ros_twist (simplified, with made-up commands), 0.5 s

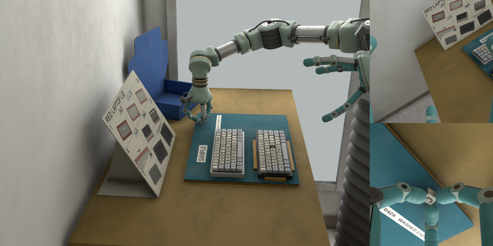R 464 -617 22, 2 -1 -100, -20 -98 1, 14, tips 0 -16 132, 13 7 133, -13 7 132. L 484 40 401, 68 -63 -37, -67 -74 5, 142, tips 0 82 147, 71 -41 147, -71 -41 147. Camera 1205 839 802, -38 -82 -43, -90 43 -2

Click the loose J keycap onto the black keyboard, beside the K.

right_twist: {linear: {x: -0.056, y: 0.163, z: 0.065}, angular: {x: -0.16, y: -0.45, z: -0.91}}
right_gripper: {position: 0.000}
right_thumb: {thumb_x: 0.000, thumb_y: 0.000, thumb_z: 0.000}
right_index: {index_x: 0.000, index_y: 0.000, index_z: 0.000}
right_middle: {middle_x: 0.000, middle_y: 0.000, middle_z: 0.000}
left_twist: {linear: {x: -0.001, y: 0.000, z: 0.000}, angular: {x: 0.00, y: 0.00, z: 0.00}}
left_gripper: {position: 0.142}
left_thumb: {thumb_x: 0.000, thumb_y: 0.000, thumb_z: 0.000}
left_index: {index_x: 0.000, index_y: 0.000, index_z: 0.000}
left_middle: {middle_x: 0.000, middle_y: 0.000, middle_z: 0.000}
